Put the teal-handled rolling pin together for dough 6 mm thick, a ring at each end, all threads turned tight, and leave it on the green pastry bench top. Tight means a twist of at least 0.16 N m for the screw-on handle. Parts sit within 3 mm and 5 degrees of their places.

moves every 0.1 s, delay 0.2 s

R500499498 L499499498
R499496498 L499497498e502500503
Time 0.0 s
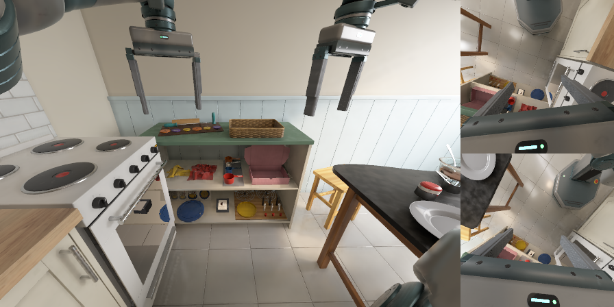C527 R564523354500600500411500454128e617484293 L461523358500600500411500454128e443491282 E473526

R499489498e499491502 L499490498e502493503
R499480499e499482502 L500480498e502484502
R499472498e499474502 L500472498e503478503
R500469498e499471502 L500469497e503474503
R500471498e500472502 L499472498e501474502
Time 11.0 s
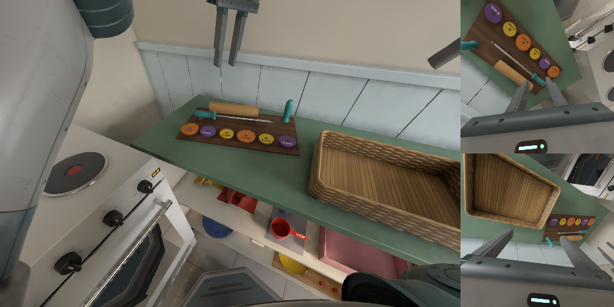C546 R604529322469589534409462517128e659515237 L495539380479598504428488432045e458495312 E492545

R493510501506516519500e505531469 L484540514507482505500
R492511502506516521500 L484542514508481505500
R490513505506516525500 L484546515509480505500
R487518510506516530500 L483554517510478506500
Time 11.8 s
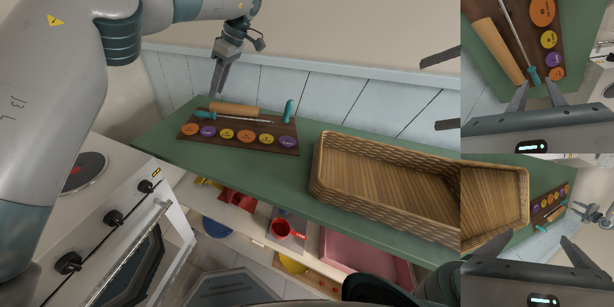C546 R599537325448562559448423536128e663538218 L485567391464593508465494406045e455506319 E492545

R459534542494482533464
R453531547484477524500
R449529548475475515500
R447528546467478505500 L498499499
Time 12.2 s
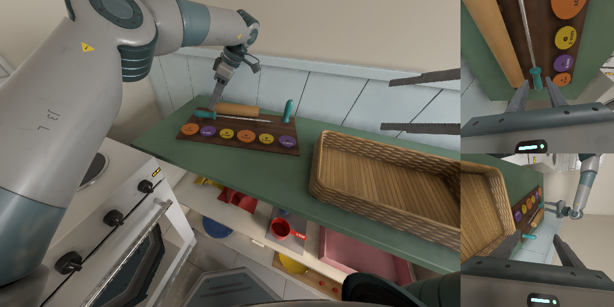C546 R590547335424535555482408533081e664550221 L481578394459591508479499402045e456512322 E492545

R449530542462484498500
R452534536459492491500
R457538529459499486500e475503596 Le504503501
R462542521460505481500
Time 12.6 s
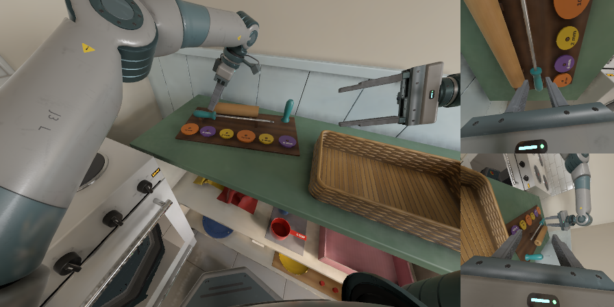C546 R574557349410537524481419556080e665552256 L481579394459591508480500402045e456512321 E492545

R466543514462509478500
R471543506464511474500
R474540501467512474500
R479534497471511475500
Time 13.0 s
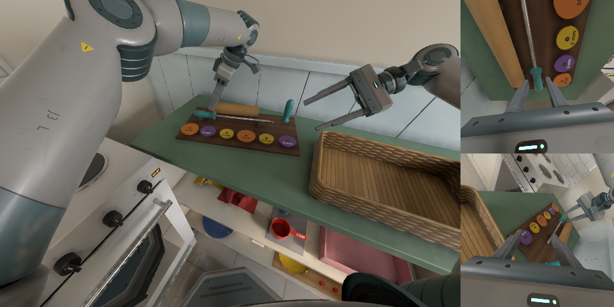C546 R562569357418558503471455584080e658552284 L481579394459591508480500402045e456511321 E492545

R484526496477509480500
R490516496486506487500
R495508497493503493500
R498502498
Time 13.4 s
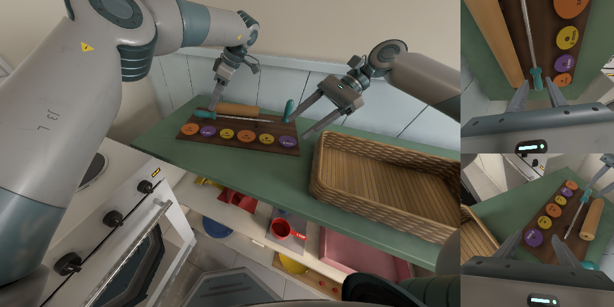C546 R555581357436576489474492596080e649550299 L481579394459591508480500402045e456511321 E492545

hold
hold
hold
hold
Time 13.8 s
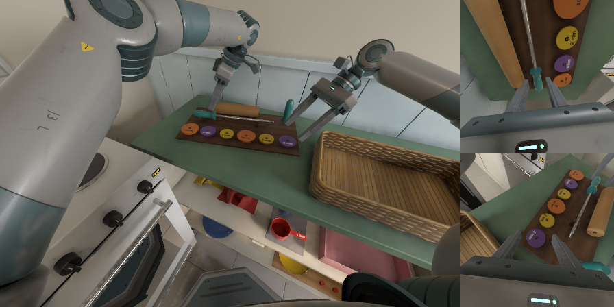C546 R554583357440579486477500597080e647549303 L481579394459591508480500402045e456511321 E492545

hold
R498498498 L498498497
hold
hold
R499498498
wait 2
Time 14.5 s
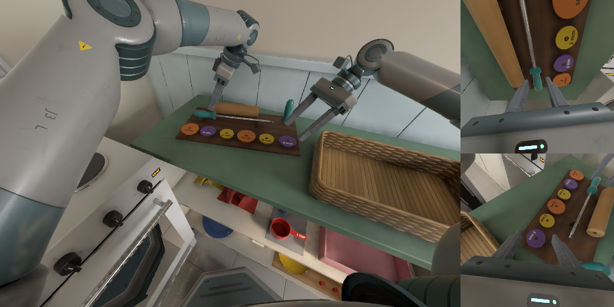C546 R554583357440579486477500597080e647549303 L481578394459591508480500402045e456511321 E492545

R497507498 L494512500
R495516498 L488524502501500500500e493509505
R493524497 L484534504
R492526497 L483536505
R493524497 L485533504e484523510
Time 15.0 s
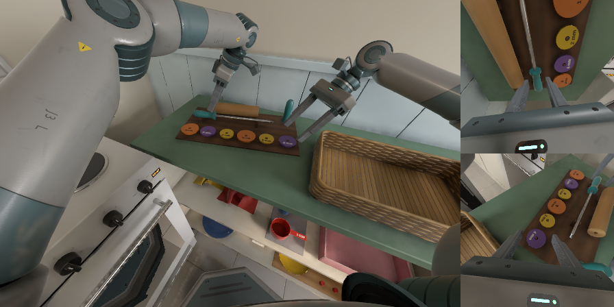C546 R553585357440579486477500597080e647550303 L480581394459591508480500402045e455512322 E492545

R494520497 L487528502
R496513498 L490519501
hold
hold
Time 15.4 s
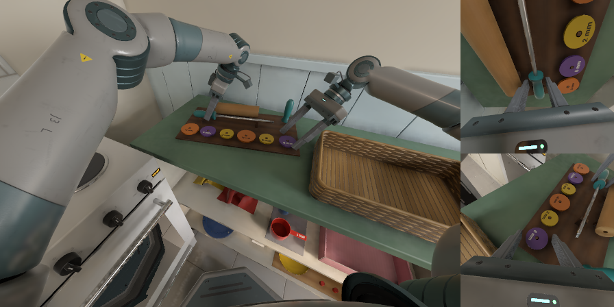C546 R551592356440579486477500597080e647553302 L475592396458591509480500402045e450516324 E492545

R499500498500500499467 L499500498500501500460
L499499498500501500460
L499499498500500500463
hold
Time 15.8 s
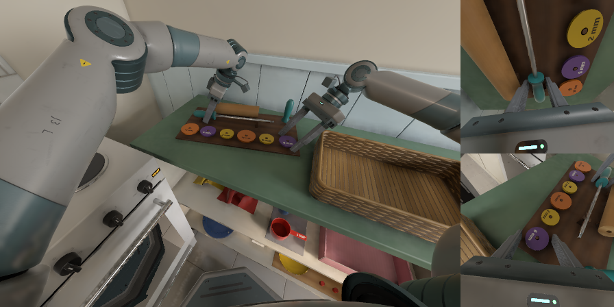C546 R551594356440579486477500597080e647553302 L474594396458591509480500402037e448518325 E492545

hold
hold
hold
hold
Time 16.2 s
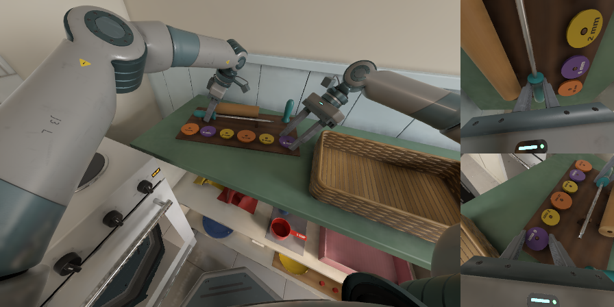C546 R551594356441579486477500597061e647553303 L474594396458591509480500402025e448518325 E492545

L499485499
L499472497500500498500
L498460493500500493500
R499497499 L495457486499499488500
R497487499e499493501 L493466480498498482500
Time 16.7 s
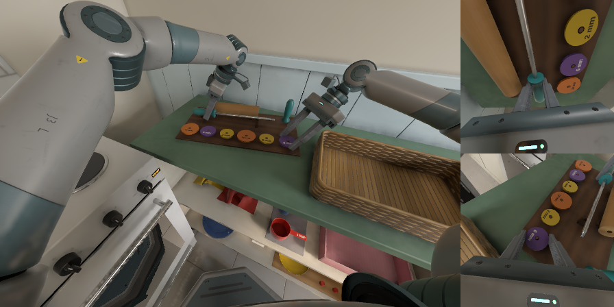C546 R551594356441579485477500597061e647553302 L474590395459591509480500402025e448517324 E492545

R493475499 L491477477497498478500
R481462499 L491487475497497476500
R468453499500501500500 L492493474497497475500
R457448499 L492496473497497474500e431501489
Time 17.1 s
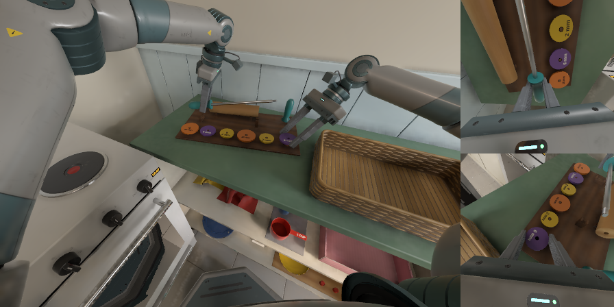C546 R550590356440579486477500597061e647551303 L472580390476597507481502402025e436508321 E492545

R451446498 L492497472497497474500
R448445497 L492497472497498474500
R447445497500501501500 L493497472497498474500
R447445498 L493496473497497474500
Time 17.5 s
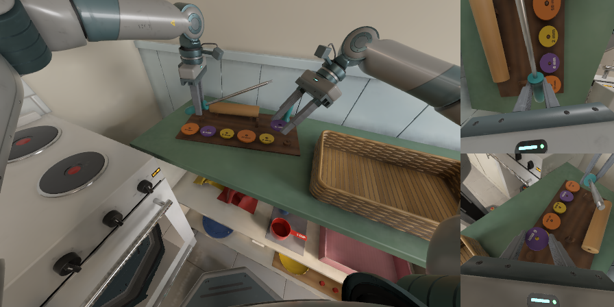C546 R538575356441579486477500597061e641545310 L470580383502600504485504401025e414508317 E492545

R447445498 L492496474497497474500
R447445498501501500500 L492495474497497474500
R447444498 L491495474497498475500
R447444498500502500500 L491494474497498475500
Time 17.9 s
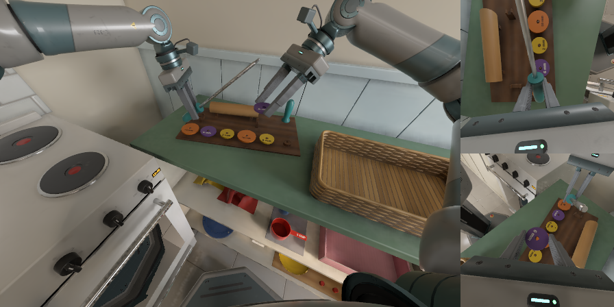C546 R522559355440579486478500598061e630536319 L469579375529596502489505401025e394513311 E492545

R447445498e452461520 L491494473497498475500e449534474
R447445498 L491493473497497474500e451537473
R447445498 L491492474497497474500e454537471
R447445497501501501500 L491492474497497474500
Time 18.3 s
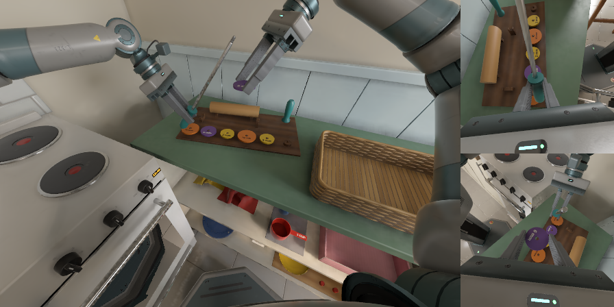C546 R506542355440579487480501598061e616525327 L466578367553585501493505400025e376522303 E492545

R448445497 L490492474497498474500
R449445497501502500500 L490492474497498475500
R449444497 L490492475497498475500
R451442496 L490491476497498476500
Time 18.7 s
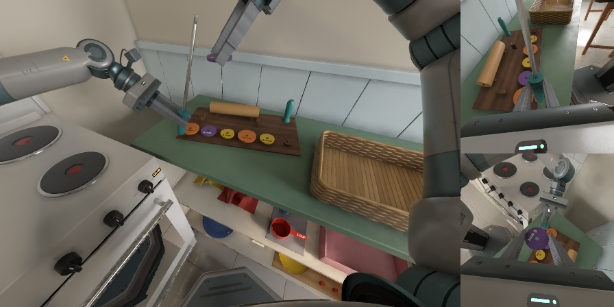C546 R490525355440579488480500598061e601512331 L464576359574567501497504400025e362534294 E492545

R454442495 L490492478497498478500
R461446495 L493493484498498484500
R469454495
R481469496
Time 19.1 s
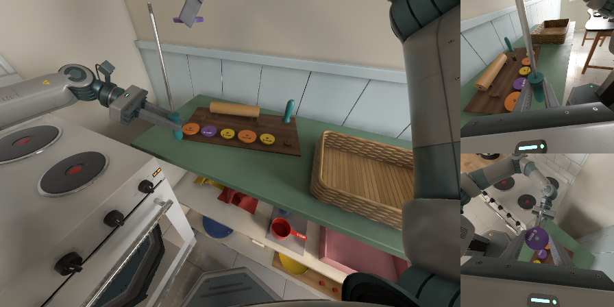C546 R475508354440580488481500598061e582501331 L461574352588547501500501400025e353547284 E492545

hold
R498492499
hold
R500498498500500501500
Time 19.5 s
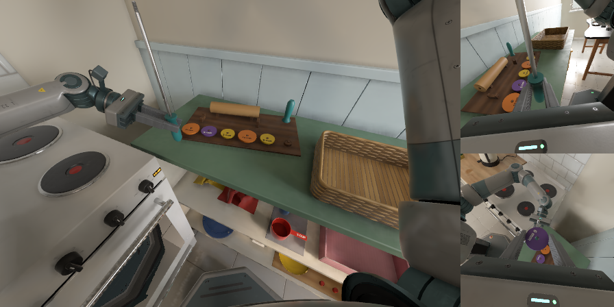C546 R468498353440579489482500598061e571494329 L460573351591542501501500400025e351550280 E492545

L500499499
R501499498
hold
hold
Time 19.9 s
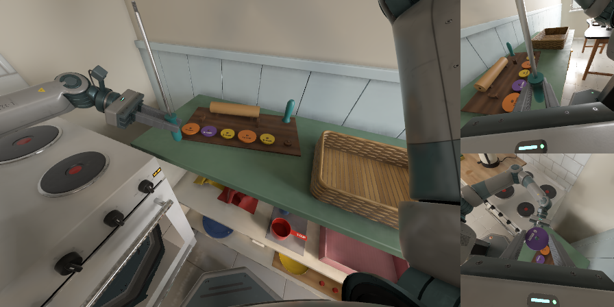C546 R468498353440579489482500598061e570493328 L460573351591542501501500400025e350550280 E492545

R503499499 L502499499
R504500499e502499499 L504499499
hold
R504499499
hold
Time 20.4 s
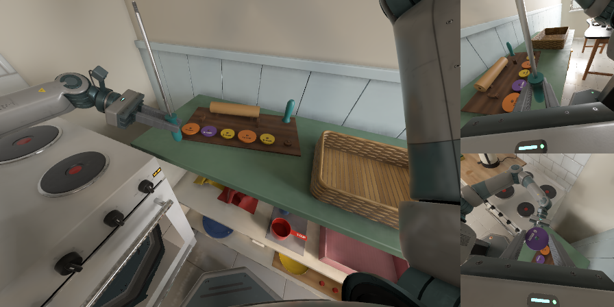C546 R468498353440579489482500598061e571493328 L460573351591542501501500400025e350550280 E492545

hold
hold
E506492
E519472
E534451
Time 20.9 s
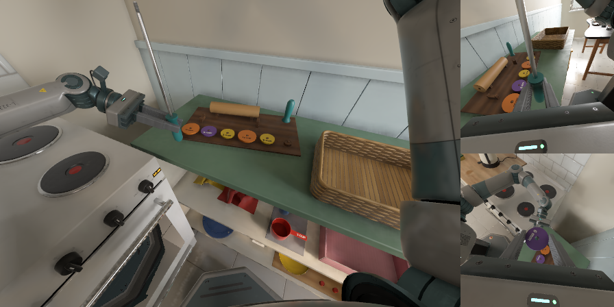C546 R469498353440579489482500598061e572493328 L461574351591542501501500400025e351550281 E493545

E539442
E531455
hold
hold
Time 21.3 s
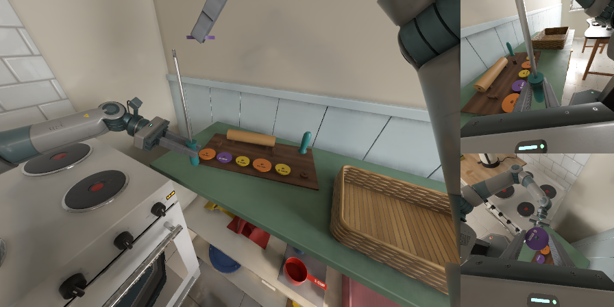C535 R485502355439579496494500600061e583497317 L476578354590542490489500401025e358554298 E500534

hold
hold
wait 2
R488500498
R475500498
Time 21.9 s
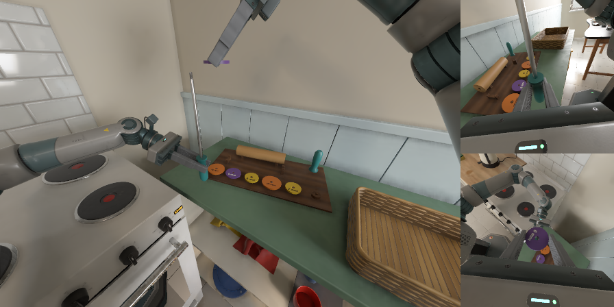C532 R490503355439579499498500600061e587498313 L482579354590542486485500401025e361556303 E502531

R461501497
R455502497
R463506497
R476511498 L501498499
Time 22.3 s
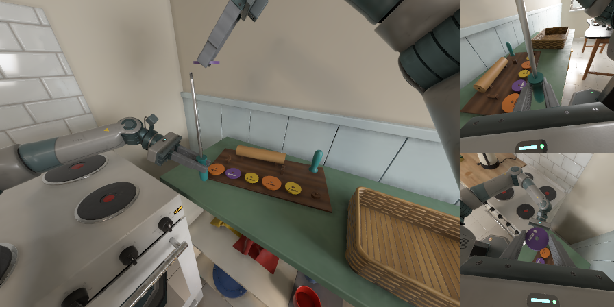C532 R482504355439579499498500600061e582498314 L482579354590542486485500401025e361556303 E502531

R489515498
R497516498
R500516499
R501517498
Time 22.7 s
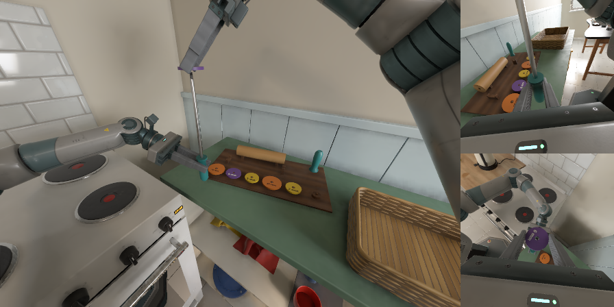C532 R475507355439579499498500600061e577498315 L482579354590542486485500401025e362556303 E502531

R501521498e509510505
R502527498e513513506
R502540499e517519509
R503552499
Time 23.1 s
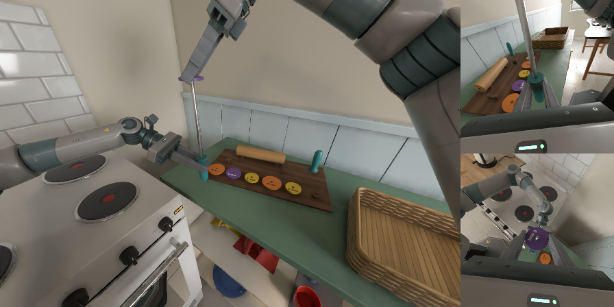C532 R474513355439579499498500600061e579501317 L482579354590542486485500401025e362556303 E502531

R503561499
R502565499
R502567498
R502567498e517534511
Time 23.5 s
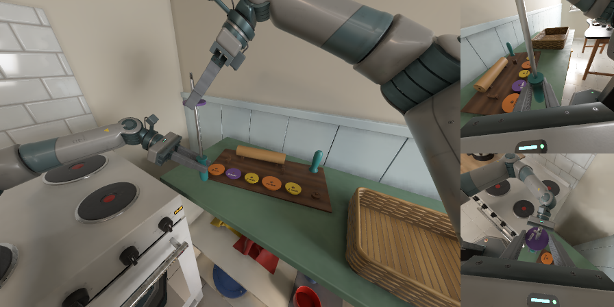C532 R475529355439579499499500600061e585508320 L482579354590542486485500401025e361556303 E502531

R503567498
R503566498
R502559498
R502551498
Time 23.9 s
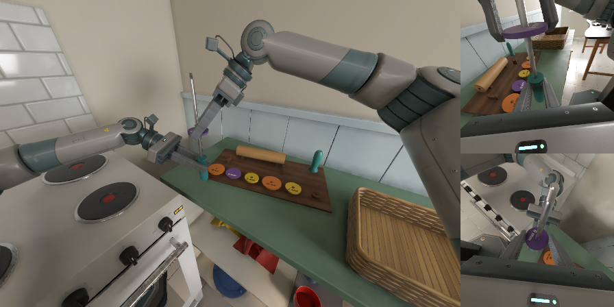C532 R475550355439579499498500600061e591518323 L482579354590542486485500401025e361556303 E502531

R501539499
R502530498
R502518499
hold
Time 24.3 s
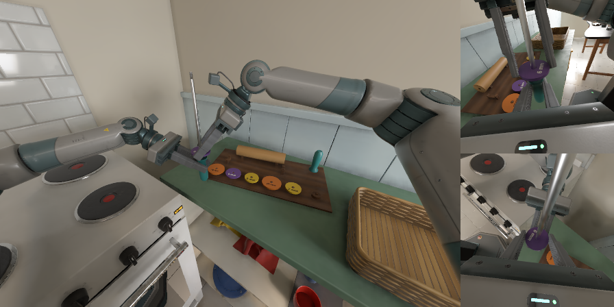C532 R475566355438579499498500600061e595527325 L482579354590542486485500401025e361556303 E502531

R501502499
hold
hold
hold
hold
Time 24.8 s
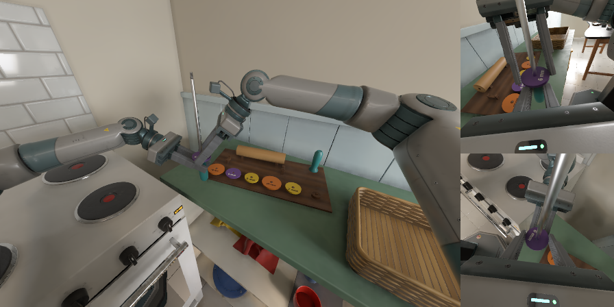C532 R475569355439579499498500600061e595529326 L482579354590542486485500401025e361556303 E502531

hold
R500499499
hold
hold
R501499499500500500519
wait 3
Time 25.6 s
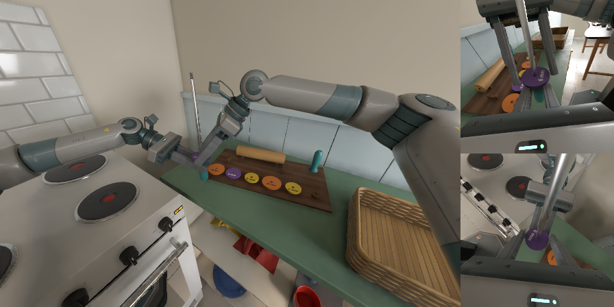C532 R475569355439579499498500600079e595529326 L482579354590542486485500401025e361556303 E502531

R508496498
R520490498
R537485502500501498500e524494489
R553482507499502495500e527491486
R562485517497504489500e519485487
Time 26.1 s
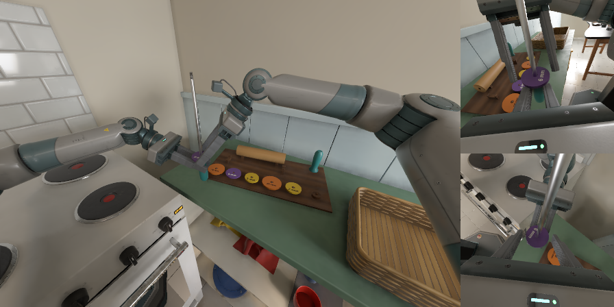C532 R478568355439579499498500600080e597529325 L482579354590542486485500401025e362556303 E502531

R564492529494506482500e501482493
R562500540492508476500e482478499
R561506546491509472500
R560512548492510470500
